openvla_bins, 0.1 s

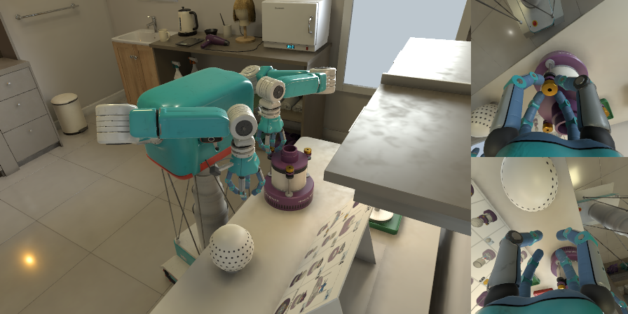R 28 93 913, 6 83 55, 19 -55 81, 33, tips 0 -23 123, 23 0 123, 0 23 123, -24 0 123. L 121 -31 1140, 6 84 54, 34 -52 78, 27, tips 0 20 123, 20 0 123, 0 -21 123, -20 0 123. Base. Camera 783, -6 -83 -55

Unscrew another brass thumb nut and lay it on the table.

128 128 128 128 128 128 69 128 128 128 128 128 128 128 128 128 128 128 128 128 128 128 127 120 123 39 128 126 128 127 128 128 128 130 128 131 128 128 128 128 128
